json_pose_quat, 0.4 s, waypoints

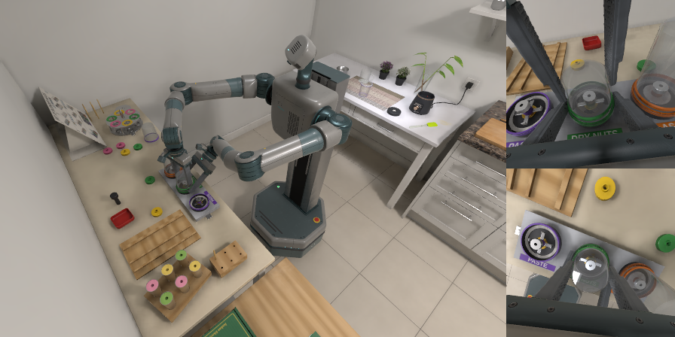R 658 -153 93, 0 0 -100, 23 -97 0, 73. L 655 -153 41, 82 0 -58, -1 -100 0, 92. Base. Camera 938 711 1048, -44 -53 -72, -77 64 0
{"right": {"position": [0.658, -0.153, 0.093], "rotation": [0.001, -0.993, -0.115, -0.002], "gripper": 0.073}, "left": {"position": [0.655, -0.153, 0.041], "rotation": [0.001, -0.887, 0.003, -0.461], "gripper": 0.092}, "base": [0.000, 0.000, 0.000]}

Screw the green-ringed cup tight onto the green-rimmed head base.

{"right": {"position": [0.658, -0.153, 0.091], "rotation": [0.000, -0.913, 0.408, -0.002], "gripper": 0.067}, "left": {"position": [0.655, -0.153, 0.040], "rotation": [0.001, -0.887, 0.004, -0.461], "gripper": 0.082}}
